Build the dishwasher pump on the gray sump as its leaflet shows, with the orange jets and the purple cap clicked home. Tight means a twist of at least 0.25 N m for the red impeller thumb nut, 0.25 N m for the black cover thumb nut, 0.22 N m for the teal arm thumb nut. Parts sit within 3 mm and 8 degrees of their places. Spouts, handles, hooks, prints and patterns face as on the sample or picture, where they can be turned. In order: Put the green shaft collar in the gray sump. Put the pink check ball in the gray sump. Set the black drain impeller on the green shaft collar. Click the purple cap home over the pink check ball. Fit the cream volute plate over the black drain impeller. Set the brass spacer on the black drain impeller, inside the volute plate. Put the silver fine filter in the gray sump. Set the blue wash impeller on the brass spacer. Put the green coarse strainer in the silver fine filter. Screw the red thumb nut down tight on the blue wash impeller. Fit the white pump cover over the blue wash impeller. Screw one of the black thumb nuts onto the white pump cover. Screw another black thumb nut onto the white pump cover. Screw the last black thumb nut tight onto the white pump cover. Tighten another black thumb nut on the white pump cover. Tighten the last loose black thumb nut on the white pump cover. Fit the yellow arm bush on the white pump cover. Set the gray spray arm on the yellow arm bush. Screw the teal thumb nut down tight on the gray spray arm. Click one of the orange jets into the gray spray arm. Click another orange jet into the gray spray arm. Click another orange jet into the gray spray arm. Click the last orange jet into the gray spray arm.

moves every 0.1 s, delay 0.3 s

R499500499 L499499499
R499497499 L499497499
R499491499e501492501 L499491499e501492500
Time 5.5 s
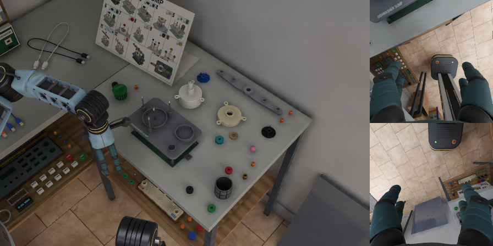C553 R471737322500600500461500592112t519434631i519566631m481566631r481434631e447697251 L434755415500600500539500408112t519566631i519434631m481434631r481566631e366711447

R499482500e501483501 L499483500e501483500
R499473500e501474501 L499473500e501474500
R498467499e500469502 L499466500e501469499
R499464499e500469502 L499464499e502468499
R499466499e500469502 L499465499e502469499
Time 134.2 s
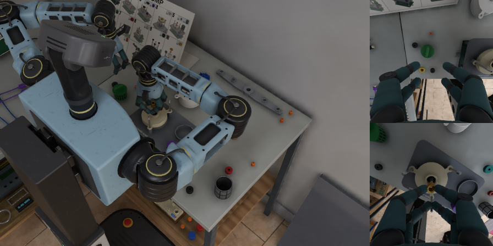C553 R467761464500600500597500476010t519487630i519513631m481507628r481495629e526714416 L432754507500600500572500431042t518529631i519471631m481471631r481529631e356703506

hold
R500501498
R500503498
R500505498
R500506498
R500507498
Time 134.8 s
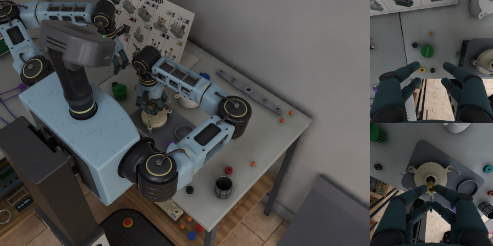C553 R467761464500600500597500476010t519487630i519513631m481507628r481495629e526714416 L432754507500600500572500431042t518529631i519471631m481471631r481529631e356703506

R500507498
R500507498
R500507498
R500507499
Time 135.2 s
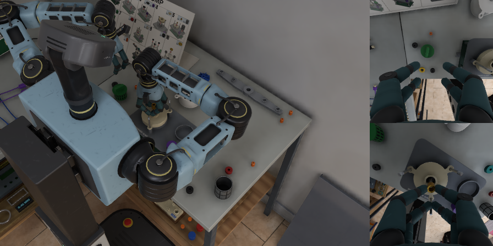C553 R467764463500600500597500476010t519487630i519513631m481507628r481495629e527715416 L432754507500600500572500431042t518529631i519471631m481471631r481529631e356703506

R500507499
R500507499
R500507498
R500507498
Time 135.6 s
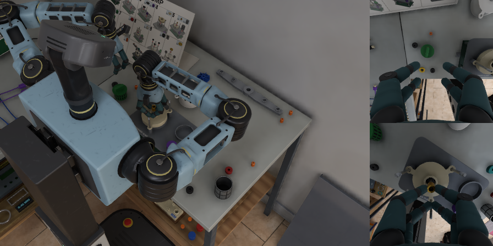C553 R467766464500600500597500476010t519487630i519513631m481507628r481495629e526716415 L432754507500600500572500431042t518529631i519471631m481471631r481529631e356703506

R500507498
R500507499
R500507499
R500506499t500504498i500493497m500496498r500504498
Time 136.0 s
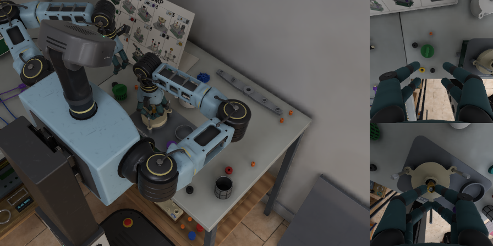C553 R467768463500600500597500476010t519487630i519513631m481507628r481495629e526717415 L432754507500600500572500431042t518529631i519471631m481471631r481529631e356703506

R500504498t500499500i500499500m500499500r500499500
Rt500498500i500502500m500502500r500498500
Rt500496500i500504500m500504500r500496500
hold
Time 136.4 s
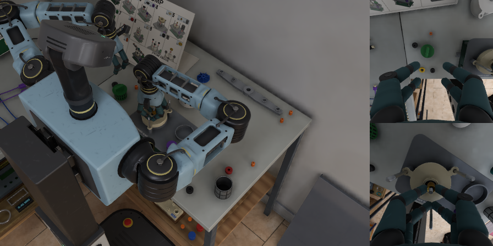C553 R467770464500600500597500476011t519486630i519513631m481507628r481494629e526718415 L432754507500600500572500431042t518529631i519471631m481471631r481529631e356703506

hold
Rt500500501i500502500m500505501r500493501
Rm500506502r500493502
Rm500506502r500493502
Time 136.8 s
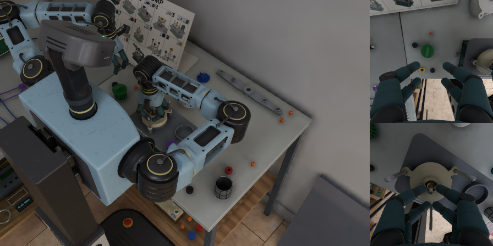C553 R467771463500600500597500476019t519482630i519517631m481510629r481490629e526718415 L432754507500600500572500431042t518529631i519471631m481471631r481529631e356703506

Rm500505502
Rt500499500m500503501
hold
Rr500499500
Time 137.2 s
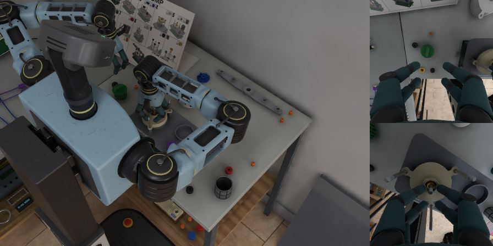C553 R467771463500600500597500476019t519482631i519518631m481517631r481483631e526718415 L432754507500600500572500431042t518529631i519471631m481471631r481529631e356703506

hold
R500498499
R500490499
R500479499t500495500i500506500m500506500r500494500
R501465497t500483500i500518500m500518500r500482500
R503456495t500482500i500519500m500519500r500481500
R510458489
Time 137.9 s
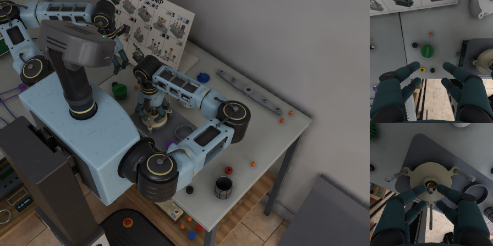C553 R467769464500600500597500476021t519481631i519518631m481518631r481482631e526717415 L432754507500600500572500431042t518529631i519471631m481471631r481529631e356703506

R519467481
R531481470
R540492461
R547505455
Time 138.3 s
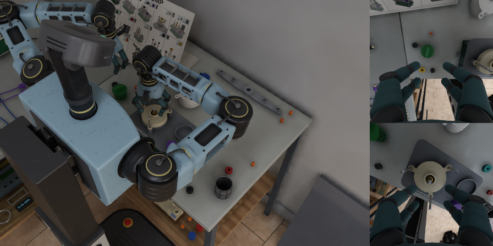C553 R469757462500600500597500476056t519463631i519536631m481536631r481464631e529712413 L432754507500600500572500431042t518529631i519471631m481471631r481529631e356703506

R549515452
R549523451499499499500
R548527451
R548529452
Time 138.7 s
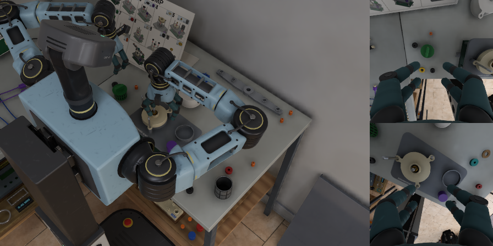C553 R481755451500600501597501476059t519462631i519538631m481537631r481462631e540712398 L432754507500600500572500431042t518529631i519471631m481471631r481529631e356703506

R548530452
R548530452
R548529453
R549529455500500500500
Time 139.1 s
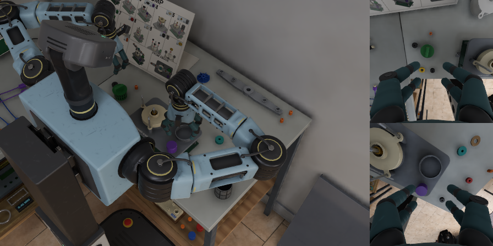C553 R496763436500600501597500477059t519462631i519538631m481538631r481462631e546716375 L432754507500600500572500431042t518529631i519471631m481471631r481529631e356703506

R550529456
R547527458
R542524461
R531519468500499499500
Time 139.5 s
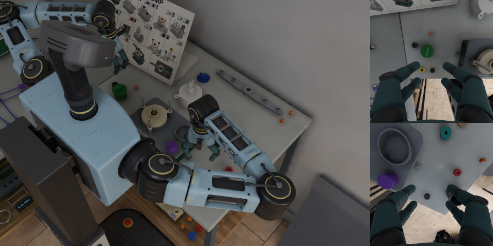C553 R512772421500600501597501477059t519462631i519538631m481538631r481462631e544716349 L432753506500600500572500431042t518529631i519471631m481471631r481529631e356703506

R520514475
R510509484
hold
hold
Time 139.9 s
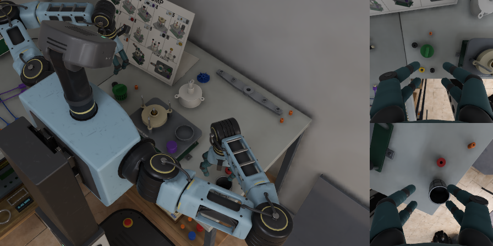C553 R524780410500600501598501478059t519462631i519538631m481538631r481462631e539713334 L432753506500600500572500431042t518529631i519471631m481471631r481529631e356703506

hold
hold
hold
hold
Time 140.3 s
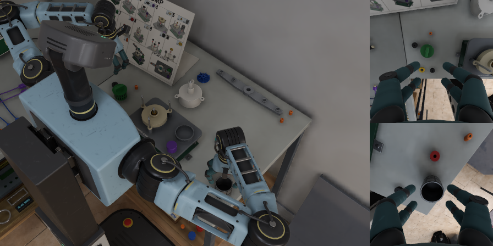C553 R526782407500600501598500478059t519462631i519538631m481538631r481462631e538713332 L432753506500600500572500431042t518529631i519471631m481471631r481529631e356703506

R498499500
hold
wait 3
R500507497
R501513495
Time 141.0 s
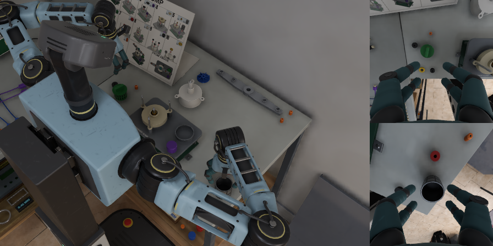C553 R526782407500600501598500478059t519462631i519538631m481538631r481462631e538713332 L432753506500600500572500431042t518529631i519471631m481471631r481529631e356703506

R501518494
R500519496
R500518497
R500516499
R500511499
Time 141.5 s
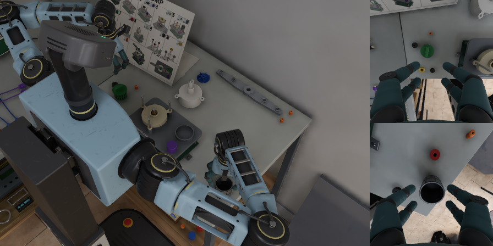C553 R526785406500600501598500478059t519462631i519538631m481538631r481462631e537714332 L432753506500600500572500431042t518529631i519471631m481471631r481529631e356703506

R499506499
R499502499500500500500
Rt500506500i500494500m500494500r500506500
Rt500512500i500488500m500488500r500512500
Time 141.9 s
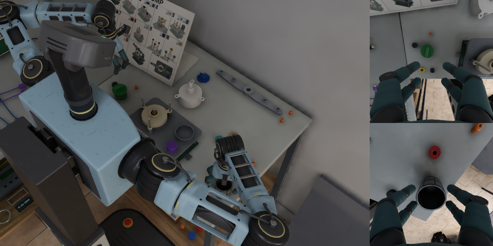C553 R526790406500600500598500478059t519462631i519538631m481538631r481462631e538715332 L432753506500600500572500431042t518529631i519471631m481471631r481529631e356703506

Rt500508500i500492500m500492500r500508500
Rt500504499i500493499m500493499r500507499
Rt500506498i500488498m500489498r500511498
Rt500511497i500483496m500483496r500516496
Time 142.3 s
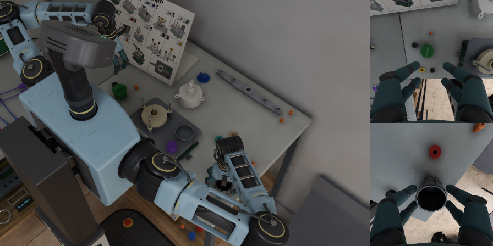C553 R526791405500600500598500478045t519470632i519531631m481531631r481469631e538715333 L432753506500600500572500431042t518529631i519471631m481471631r481529631e356703506

hold
Rm500485496
Rt500509498
hold
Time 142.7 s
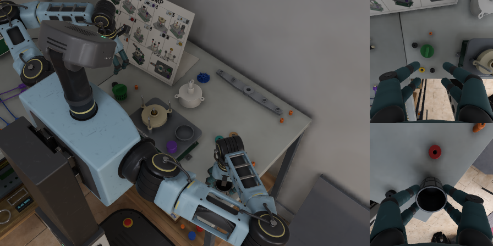C553 R526791406500600500598500478040t519472631i519528631m481528631r481472631e538715333 L432753506500600500572500431042t518529631i519471631m481471631r481529631e356703506

hold
R499490502
R498479507500501500500
R490468516500503500500
R480463525500505500500e513500528
R469460532500507500500e517502541
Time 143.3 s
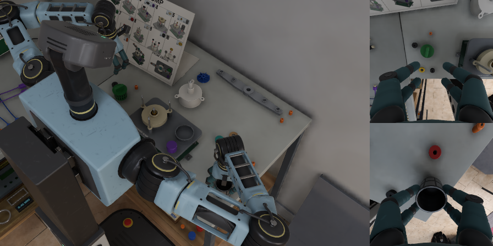C553 R526788406500600500598500478040t519472631i519528631m481528631r481472631e538715333 L432753506500600500572500431042t518529631i519471631m481471631r481529631e356703506

R460459535500508500500e519501551
R453458533500509500500
R449459530500509500500
R446460526500509500500
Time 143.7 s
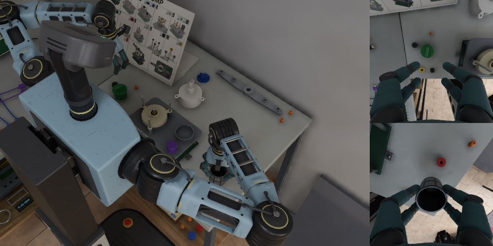C553 R519776415500600500596500472040t519472631i519528631m481528631r481472631e542715343 L432753506500600500572500431042t518529631i519471631m481471631r481529631e356703506

R444463524500509500500
R445473525500509500500
R450485527500509501500
R459495524500508501500
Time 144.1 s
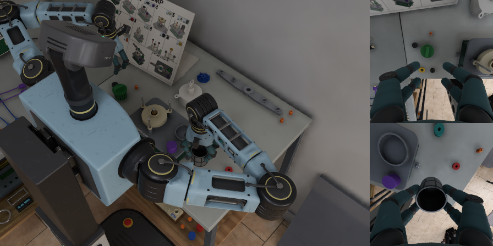C553 R502764425501600500593500462040t519472631i519528631m481528631r481472631e547715363 L432753506500600500572500431042t518529631i519471631m481471631r481529631e356703506

R470501518500506501500
R482503510
hold
hold
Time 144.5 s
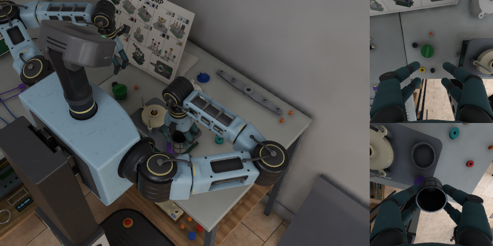C553 R488760433500600500589499454040t519472631i519528631m481528631r481472631e545715383 L432754507500600500572500431042t518529631i519471631m481471631r481529631e356703506

hold
hold
hold
hold
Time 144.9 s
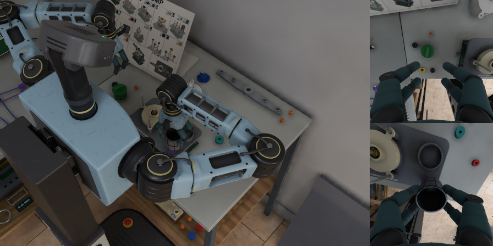C553 R486761435500600500588500453040t519472631i519528631m481528631r481472631e544715386 L432753507500600500572500431042t518529631i519471631m481471631r481529631e356703506

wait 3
B504500500
B514501500
B527503500
R503501502 B537504500
B539504500
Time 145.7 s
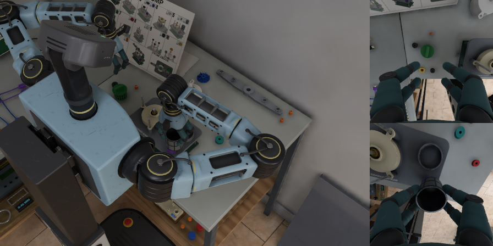C553 R487761435500600500588500453040t519472631i519528631m481528631r481472631e545716387 L433753507501600500572500431042t518529631i519471631m481471631r481529631e357703508

B533503500
B519502500
hold
R495497492
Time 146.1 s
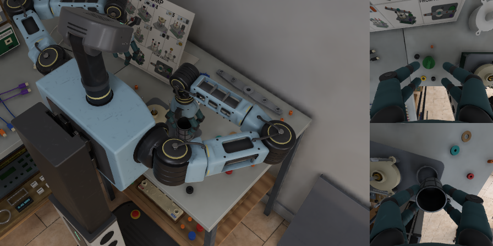C553 R498761449500600500588500453040t519472631i519528631m481528631r481472631e555716399 L444754521500600500572500431042t518529631i519471631m481471631r481529631e366703519

hold
hold
hold
hold
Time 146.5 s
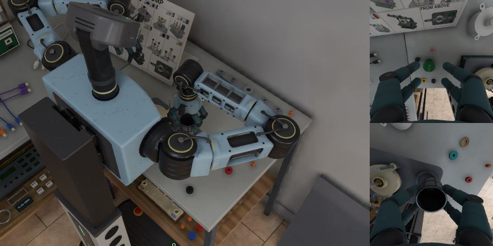C553 R497760448500600500588500453040t519472631i519528631m481528631r481472631e556715400 L443753520501600500572500431042t518529631i519471631m481471631r481529631e366703520

hold
hold
hold
hold
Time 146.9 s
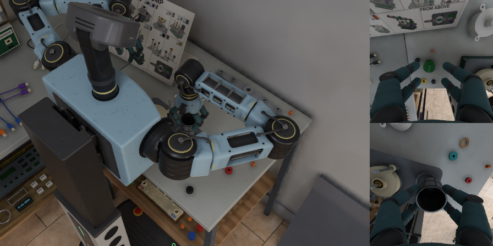C553 R498761449500600500588500453040t519472631i519528631m481528631r481472631e555716400 L444754521500600500572500431042t518529631i519471631m481471631r481529631e367703521

hold
hold
R499502499
R497503500
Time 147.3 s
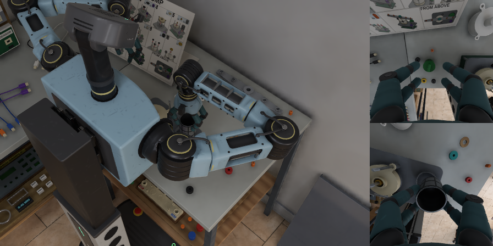C553 R498761449500600500588500453040t519472631i519528631m481528631r481472631e555715400 L444754521500600500572500431042t518529631i519471631m481471631r481529631e367703521

R497505500500499500500
R497505501i501485496m501486496r501515496
R497506501
R497506502500499500500i501485496m501486496r501515496
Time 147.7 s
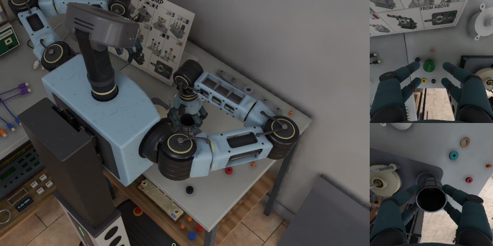C553 R497762449500600500588500453040t519472631i519528631m481528631r481472631e555716401 L443753521500600500572500431042t518529631i519471631m481471631r481529631e367703520

R497506501i501485496m501486496r501515496
R497505501i501485496m501486496r501515496
R497505501500499500500i501485496m501486496r501515496
R497505501i501485495m501486496r501515496
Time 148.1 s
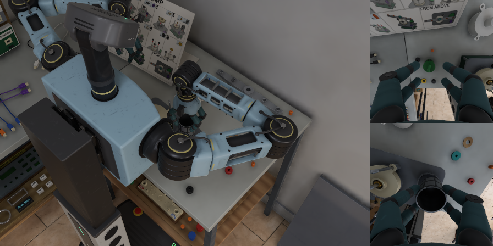C553 R496764450500600500589500454040t519472631i519528631m481528631r481472631e555717402 L444754521500600500572500431042t518529631i519471631m481471631r481529631e367703520

R497506501t499508499i501485496m501486497r501515497
R498506502500499499500i501485496m501486496r501515496
R498506501i501485496m501486496r501515496
R498506501i501485496m501486496r501515496
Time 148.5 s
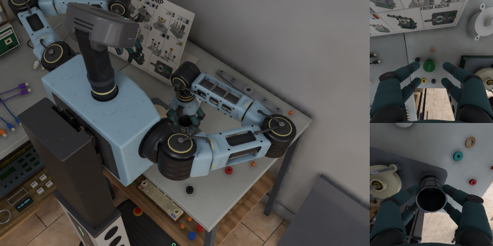C553 R495766451500600499589500455040t519472631i519528630m481528631r481472631e554718403 L444754521500600500572500431042t518529631i519471631m481471631r481529631e367703520

R498506500t500509498i501485496m501486496r501515496
R499506499i501485496m501486496r501515496
R500506499i501485496m501486496r501515496
R500507499i501485496m501486496r501515496
